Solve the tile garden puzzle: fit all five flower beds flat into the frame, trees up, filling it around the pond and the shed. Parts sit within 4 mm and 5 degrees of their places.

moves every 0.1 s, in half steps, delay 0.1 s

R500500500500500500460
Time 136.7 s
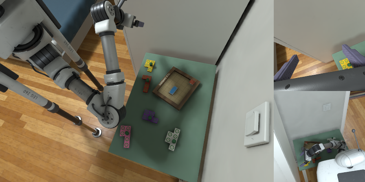C564 R477632401529572563587509451110e458642290

R507502486500504500460
R520506464499512498460
R532512434499522498460
R542518408498532499460
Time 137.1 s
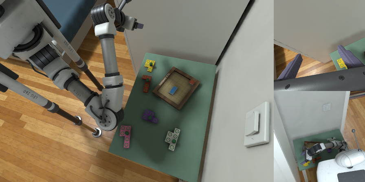C564 R480632397533572561584508446083e456643288

R546520391498538499464
R545520385498538499500
R540522384498538499500
R536522383496538499500
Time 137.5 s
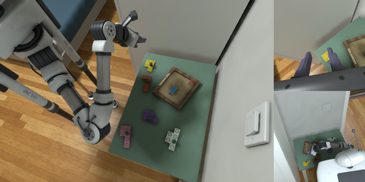C564 R489636375547572550568507427040e441649277

R531522380496540499500e420530471
R527520379496540499500
R522522379498540499500
R520520377496540499500
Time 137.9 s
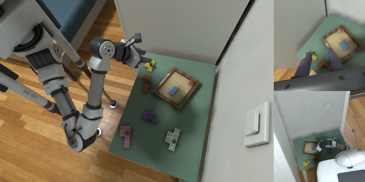C564 R495641350560573534545504411040e424655271

R514522377496538499500
R510522378496538499500
R503520377498538501500
R499520378496538501500
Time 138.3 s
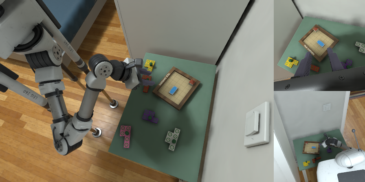C564 R498646321567573512516502401040e404660268

R498518395496532501500
R496514422498524501500
R496508453498516501500
hold
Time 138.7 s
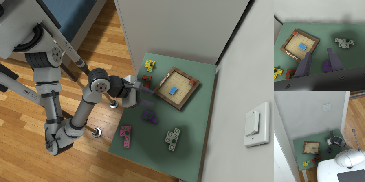C564 R497649304568573499498500400040e396662268

R499500498
hold
hold
R500504500500504500500
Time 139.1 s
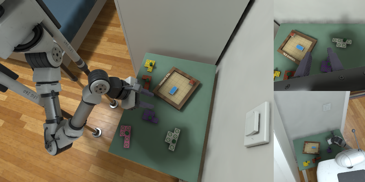C564 R497649304568573498497500400040e396662268

R499512498499512498500
R497522497501524496500
R495532495501534496500
R495536495501538496500e503514510
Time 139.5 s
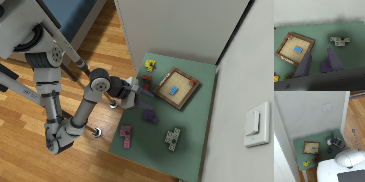C564 R497652303569572490486500401040e395664269

R495538495499540496500e502486491
R493538496499540496500e502462477
R491538496497540497500e509452473
R491538496499540498500e522450474
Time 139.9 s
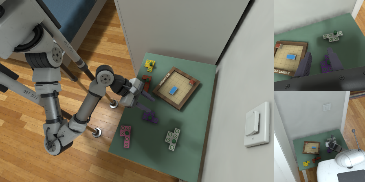C564 R496660302565570471459500409040e395663268

R491540496499540498500e533448477
R490542494499540496500e541448481
R491544496497540497500e550454485
R491554496498540499500e556462492
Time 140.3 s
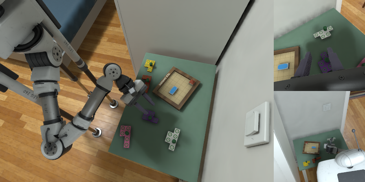C564 R493670301554568450432500426040e404650263

R491570498498538499500e558470500
R491572498498530499500e546474501
R494562500500516500500e529476499
R498538501500506500500e516482498
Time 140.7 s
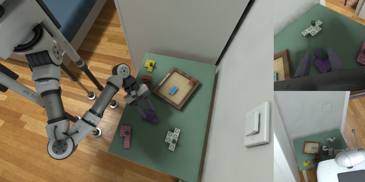C564 R492682300544566439419500441040e412646263

R500518500e506492498
Re502498499
hold
hold
R503514495e503484495
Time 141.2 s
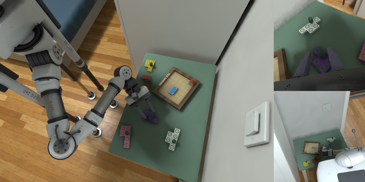C564 R492685300543566439418500442040e414643262

R506534484501500502500e508460490
R507546480e514450490
R505542488e519456493
R501528496e516472498
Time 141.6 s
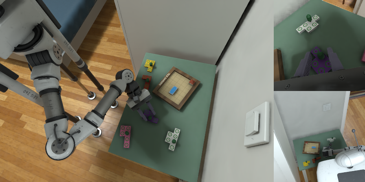C564 R493692297543566439418499442040e417635261

R500512500
hold
R500500500500500500460
hold
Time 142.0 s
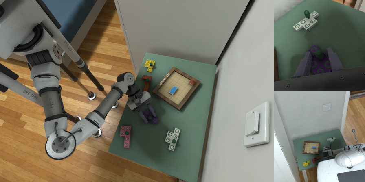C564 R493695297543566439418500442040e418634261

hold
hold
hold
hold
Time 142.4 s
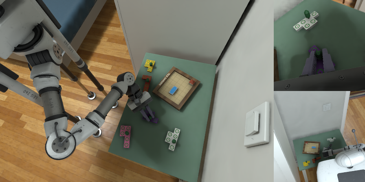C564 R493695297543566439418500442016e418634261

hold
R500486500e505478497
R500462500e507460494
R510434506500494500500
R522416515501484502500
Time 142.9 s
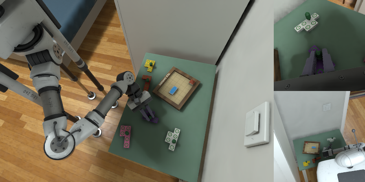C564 R493691297543566439418500442016e418630260

R538426525500474500500
R550454535500466500500
R558482539500462500500
R560496540500460500500
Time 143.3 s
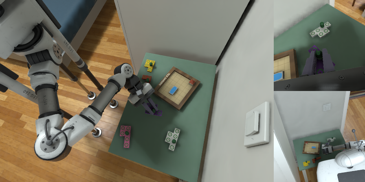C564 R500677302552567447429499430016e419621260

R559500543499460498500
R557500543501460498500
R557500543502460499500e511480503
R557500543500460500500
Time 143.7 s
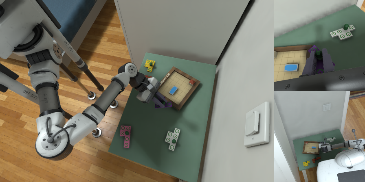C564 R512677310564567463450499413016e422619261

R555502544500460500500
R554502542500460500500
R554500542502458499500
R555500544502458499500e516482506
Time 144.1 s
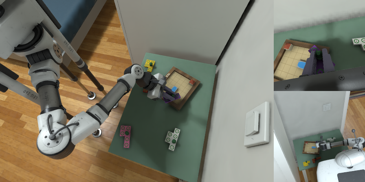C564 R525677320573567484480499402016e426615262

R553500544502460499500e523476510
R552502542500460500500
R550506543500460500500
R550508541500462500500
